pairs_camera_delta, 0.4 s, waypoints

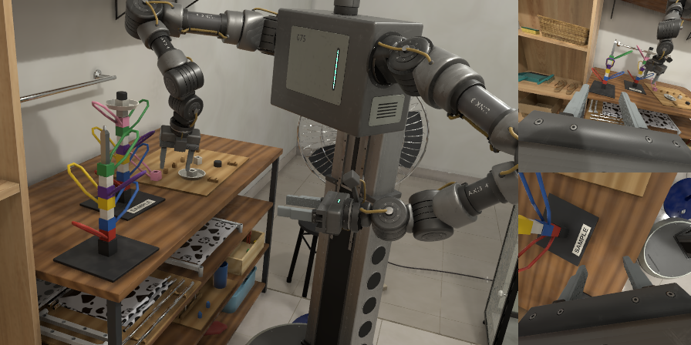R -249 -22 1520, -23 80 55, 96 9 27, 64. L 60 69 1075, -94 -11 31, 33 -30 89, 54. Base. Camera 703, 8 -93 -35

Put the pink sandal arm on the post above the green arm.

R: position x=-13 y=+25 z=+143 rotation rx=+2.4 ry=-20.2 rz=-9.0 | L: position x=+0 y=+0 z=+0 | base forward=+0 left=+0 turn_left=+0.0
